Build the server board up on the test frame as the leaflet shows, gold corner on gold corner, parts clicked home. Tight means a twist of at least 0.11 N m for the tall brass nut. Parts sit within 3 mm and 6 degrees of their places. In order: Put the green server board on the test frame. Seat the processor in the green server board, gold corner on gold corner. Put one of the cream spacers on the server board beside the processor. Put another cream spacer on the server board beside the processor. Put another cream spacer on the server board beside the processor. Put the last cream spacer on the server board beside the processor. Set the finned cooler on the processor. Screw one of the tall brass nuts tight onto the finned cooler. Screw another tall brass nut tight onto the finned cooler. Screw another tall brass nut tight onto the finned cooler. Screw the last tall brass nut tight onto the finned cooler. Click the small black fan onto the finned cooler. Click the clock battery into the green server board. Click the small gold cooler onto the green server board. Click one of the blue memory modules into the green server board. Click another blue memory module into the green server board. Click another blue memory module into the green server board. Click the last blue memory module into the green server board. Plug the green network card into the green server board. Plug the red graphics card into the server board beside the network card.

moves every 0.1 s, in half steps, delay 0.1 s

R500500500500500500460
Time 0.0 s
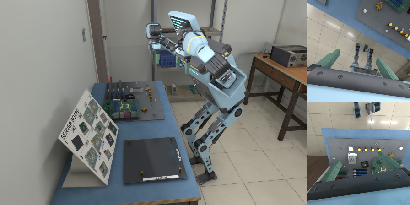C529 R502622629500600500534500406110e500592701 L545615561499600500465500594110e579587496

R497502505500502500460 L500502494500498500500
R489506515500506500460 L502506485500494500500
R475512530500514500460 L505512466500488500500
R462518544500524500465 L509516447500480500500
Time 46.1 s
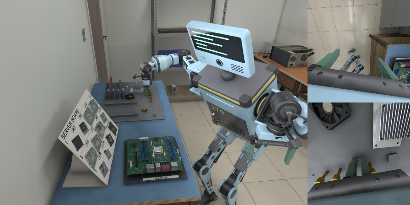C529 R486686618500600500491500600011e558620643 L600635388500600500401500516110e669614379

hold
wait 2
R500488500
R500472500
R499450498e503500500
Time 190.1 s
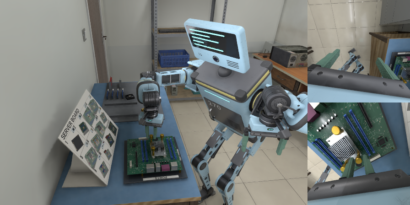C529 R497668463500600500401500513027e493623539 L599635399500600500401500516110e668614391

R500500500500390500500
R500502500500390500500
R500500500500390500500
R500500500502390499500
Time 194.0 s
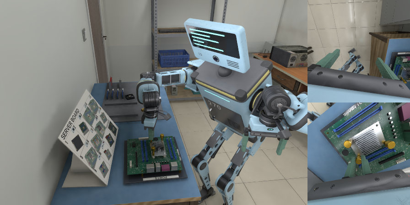C529 R498668463500600500462500408017e493624538 L599635399500600500401500516110e668614391

R498500501501612502500
R498500501500612500500
R498500501500610500500
R500500503501610502500
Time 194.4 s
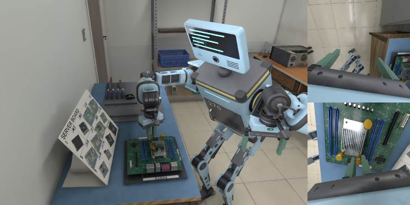C529 R497668463500600500406500467017e493623538 L599635399500600500401500516110e668614391

R500500503501610502500
R500500503501610502500
R501500502501610502500
R501500502501610502500
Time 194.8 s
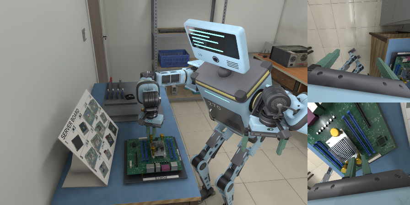C529 R497668463500600500412500548017e493623538 L599635399500600500401500516110e668614391

R501500502501608502500
R501500502500608500500
R501500502500610500500e500492503
R501500502501612502500
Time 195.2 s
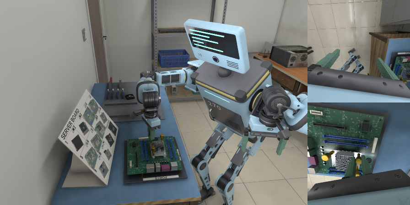C529 R497668463500600500476500597017e493622539 L599635399500600500401500516110e668614391

R501500502501610502500
R501500502500610500500
R501500502500610500500
R503498500500608500500
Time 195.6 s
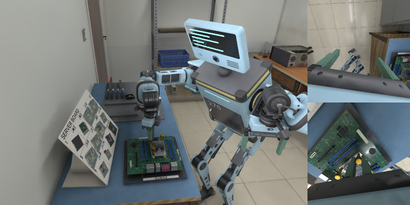C529 R497668463500600500547500588017e493622539 L599635399500600500401500516110e668614391

R502498499500600500500
R502498499500574500500
R500498500500536500500
hold
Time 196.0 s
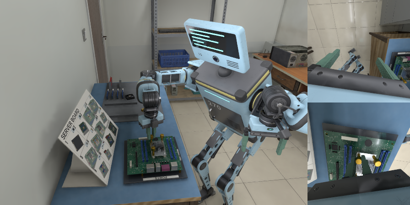C529 R497668463500600500590500543017e493622539 L599635399500600500401500516110e668614391

hold
hold
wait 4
R502496499500500500510
hold
